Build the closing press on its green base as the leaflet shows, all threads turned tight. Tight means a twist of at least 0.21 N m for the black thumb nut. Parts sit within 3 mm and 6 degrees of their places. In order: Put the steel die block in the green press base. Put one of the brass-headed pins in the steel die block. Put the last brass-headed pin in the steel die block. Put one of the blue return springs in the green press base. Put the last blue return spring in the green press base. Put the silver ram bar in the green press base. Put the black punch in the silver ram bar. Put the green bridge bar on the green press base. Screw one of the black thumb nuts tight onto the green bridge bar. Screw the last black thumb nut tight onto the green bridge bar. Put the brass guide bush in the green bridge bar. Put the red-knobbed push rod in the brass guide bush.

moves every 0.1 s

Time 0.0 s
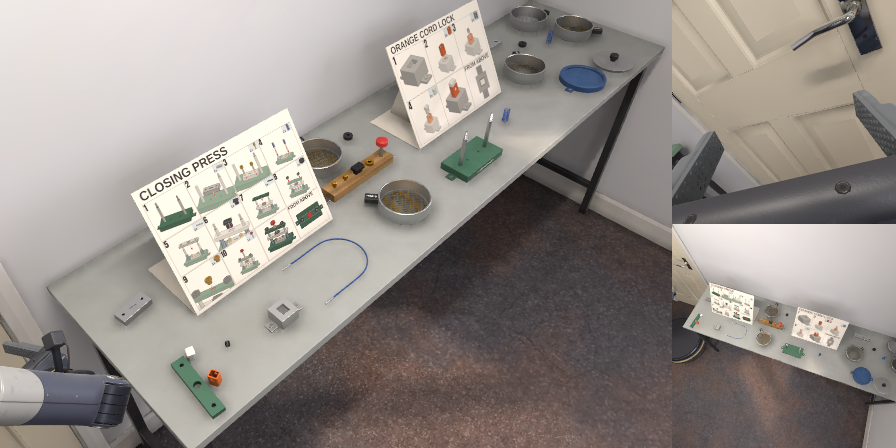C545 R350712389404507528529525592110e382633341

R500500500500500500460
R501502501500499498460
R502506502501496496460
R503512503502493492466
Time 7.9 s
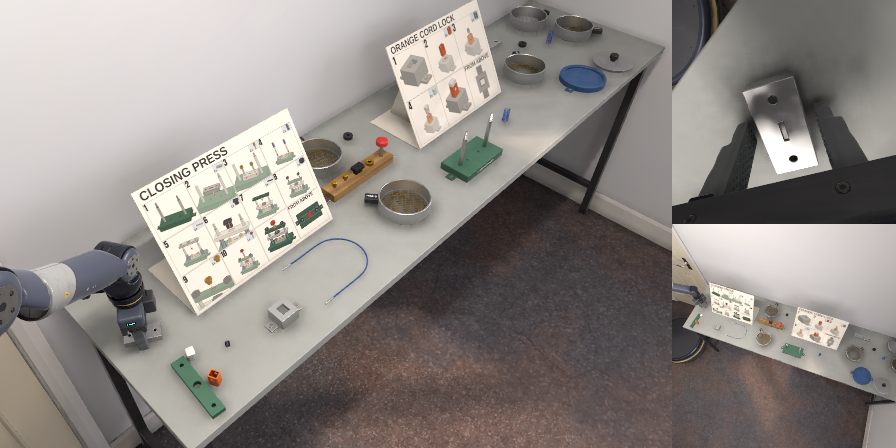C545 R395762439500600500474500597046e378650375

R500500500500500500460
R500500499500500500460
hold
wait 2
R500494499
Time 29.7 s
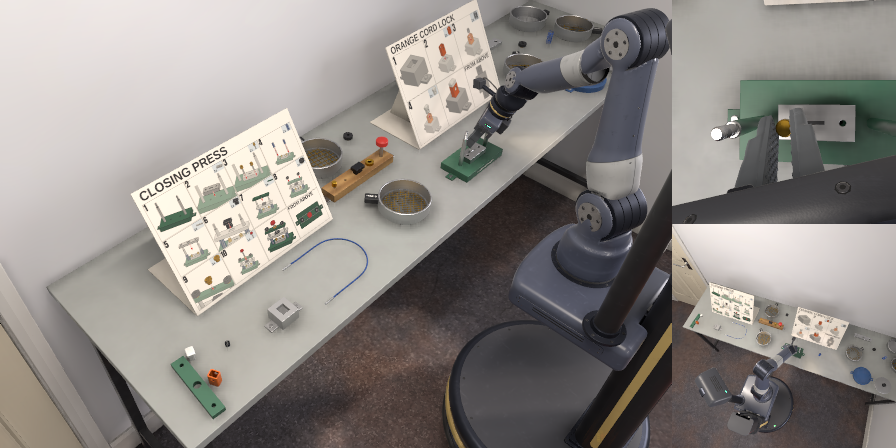C545 R586742580463590521548500588013e635632512

hold
R500500500
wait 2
R500502500
R500505500
R500506500
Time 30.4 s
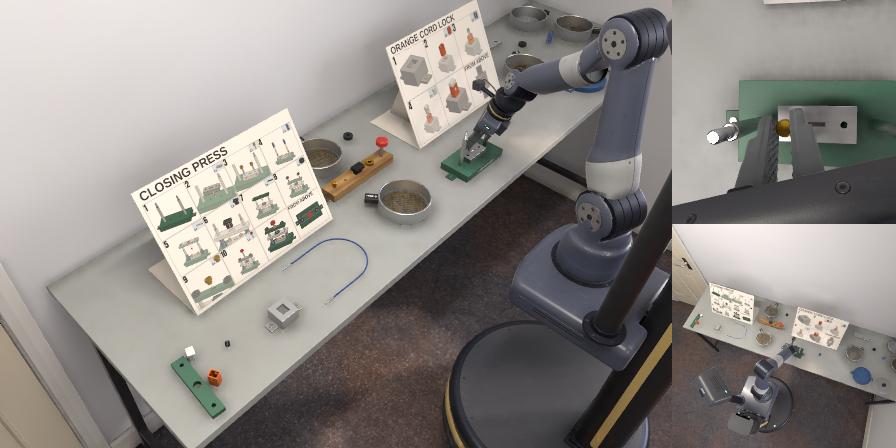C545 R586744580463590521548500588013e635632513

R500505500
R500504500
R500504500
hold
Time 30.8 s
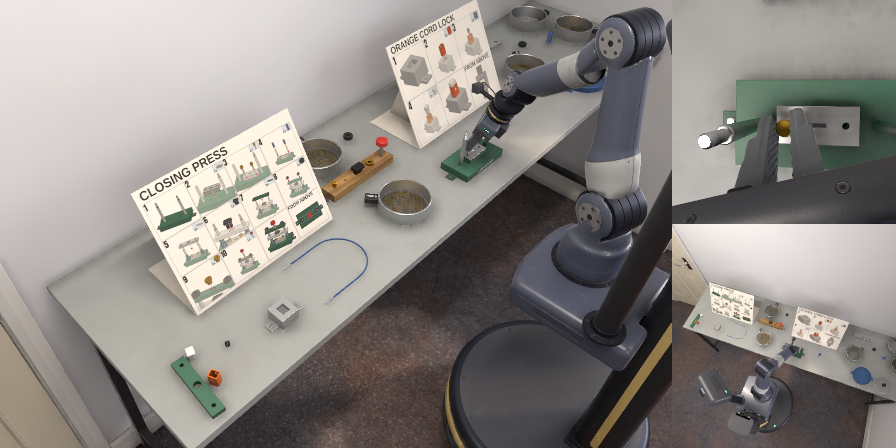C545 R586746581463590521548500588013e634632514

hold
hold
R501504500
R501508500
R501507500500500501500
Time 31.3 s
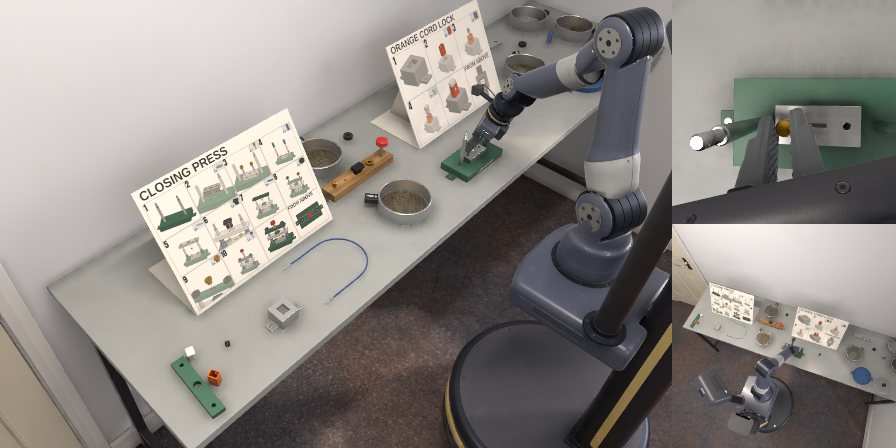C545 R586748581463590521548500588013e633633516

R501505500
R501505500
R500505500
R500505500
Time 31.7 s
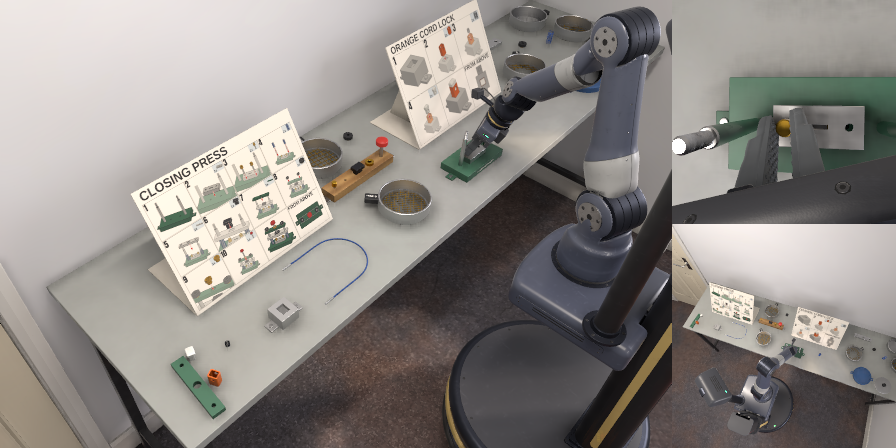C545 R586750581462590521548500588013e633634518

R500505500
hold
hold
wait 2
R500501500500500500510
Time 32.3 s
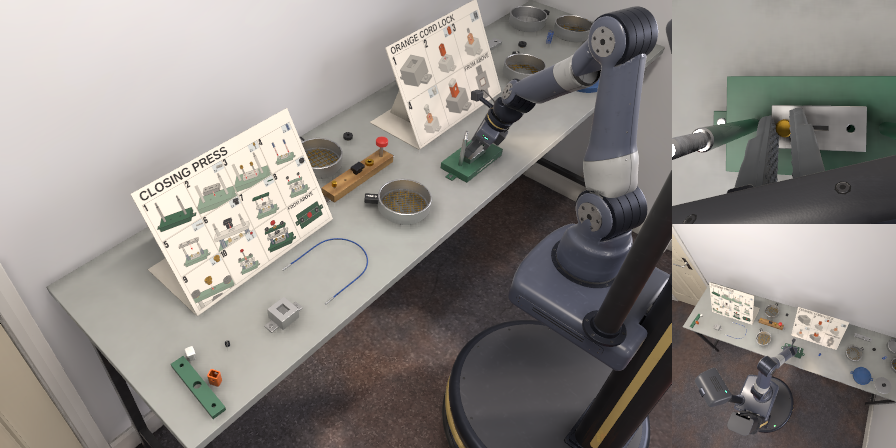C545 R586751581462590521548500588013e632634519

R500500500500500500505
hold
hold
R501494499
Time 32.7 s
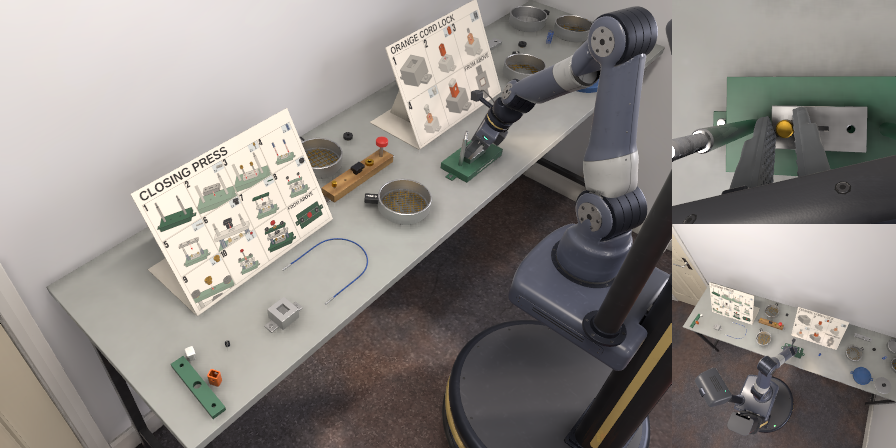C545 R586751581462590521548500588018e632634519

R502485498
R508477492
R517475480
R515479467500499500516
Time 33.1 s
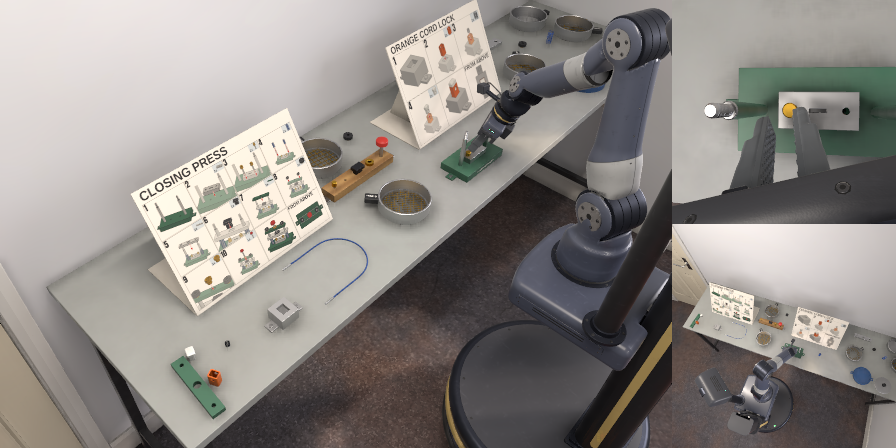C545 R590743576462590521548500588018e637631509

R500486459500497500500
R485493455500495499500
R475497456500495499500
R468499460500495500500
